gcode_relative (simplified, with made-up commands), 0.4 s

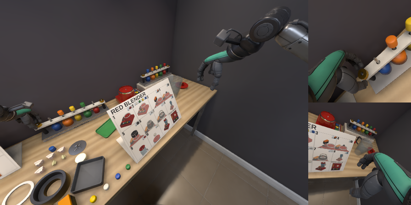R 497 -218 367, -1 1 -100, 97 26 -1, 63, tips 15 7 125, 24 85 125, 6 85 125, -10 40 66, -22 39 59. L 484 665 113, 1 0 -100, -86 -51 0, 37, tips 15 -21 125, 24 -73 126, 7 -72 125, -10 -40 61, -21 -40 56. Base. Head 0 36. Camera 110 0 572, 78 0 -63, 0 -100 0

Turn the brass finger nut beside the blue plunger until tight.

T1 G91 G1 X0.0 Y0.0 Z0.0 A0.0 B0.0 C0.0 S62.9
T2 G91 G1 X0.8 Y0.5 Z0.3 A0.0 B0.1 C22.2 S36.9
T2 M100 (ring) 0.1 0.0 3.2
T2 M100 (little) -0.5 -0.1 1.4
